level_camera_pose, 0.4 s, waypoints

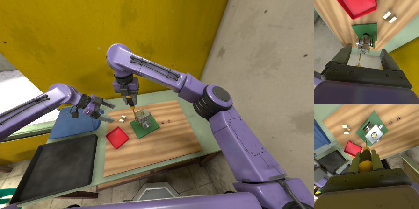R -125 364 350, 0 100 0, 100 0 -3, 30. L -241 441 343, 63 76 14, -21 0 98, 85. Base. Camera 639, 0 74 67, 100 0 0
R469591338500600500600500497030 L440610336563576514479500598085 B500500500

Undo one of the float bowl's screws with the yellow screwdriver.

R469591338500600500549500587000
